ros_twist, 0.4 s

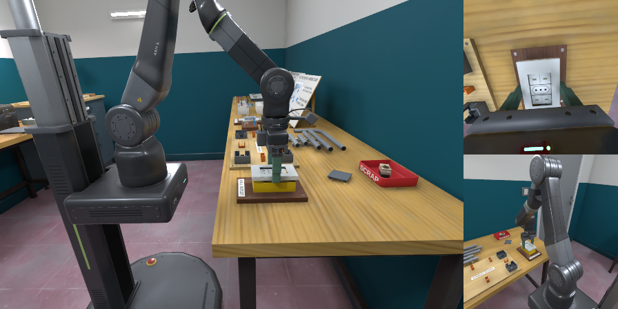R 460 -93 861, -1 2 -100, 1 -100 -2, 73. Base. Camera 376 -666 1128, -4 93 -35, 100 3 -4

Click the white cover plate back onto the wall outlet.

twist: {linear: {x: -0.003, y: 0.003, z: -0.008}, angular: {x: 0.00, y: 0.00, z: 0.00}}
gripper: {position: 0.063}
cmd_vel: {linear: {x: 0.000, y: 0.000}, angular: {z: 0.000}}
